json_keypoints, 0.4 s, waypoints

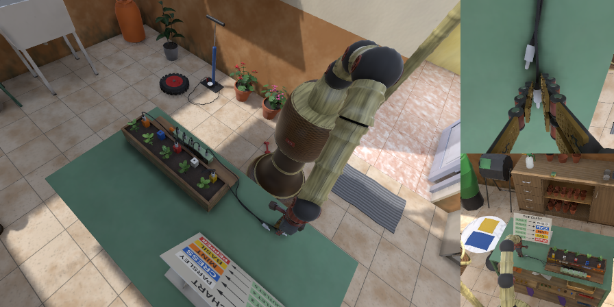R 633 264 33, 1 0 -100, -96 -29 0, 12. Base. Camera 985 222 920, -43 -34 -84, -73 68 9
{"arm": {"points": [632.0, 264.1, 153.4, 648.2, 268.3, 33.5, 617.1, 258.9, 33.3]}, "base": [0.0, 0.0, 0.000]}

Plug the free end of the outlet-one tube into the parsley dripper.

{"arm": {"points": [613.8, 242.0, 241.8, 638.9, 244.1, 124.0, 620.7, 236.2, 121.7]}, "base": [-0.2, 0.0, 0.000]}
